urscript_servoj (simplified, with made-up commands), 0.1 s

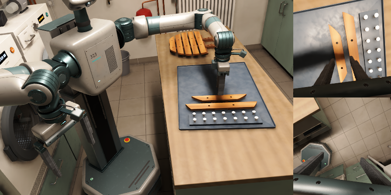R joints -4 113 17 124 -64 87 -143, 403 -451 242, 0 0 -100, 0 -100 0, 128. L joints 87 46 -84 103 -91 94 84, 604 262 85, 0 0 -100, 46 -89 0, 52. Torso joints 668. Base. Camera 901 -672 791, -51 62 -60, 82 56 -12
right: servoj([-0.0683, 1.9660, 0.2935, 2.1590, -1.1247, 1.5241, -2.4917])
right: rq_move(0)
left: servoj([1.5212, 0.8048, -1.4657, 1.8005, -1.5905, 1.6439, 1.4705])
left: rq_move(151)
set_torso([0.668])
set_base([0.000, 0.000, 0.0000])

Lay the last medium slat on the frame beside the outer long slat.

right: servoj([-0.0650, 1.9671, 0.2948, 2.1578, -1.1210, 1.5268, -2.4923])
left: servoj([1.4976, 0.7006, -1.4812, 1.7174, -1.6264, 1.6121, 1.5163])
set_torso([0.666])
set_base([0.000, 0.000, -0.0004])
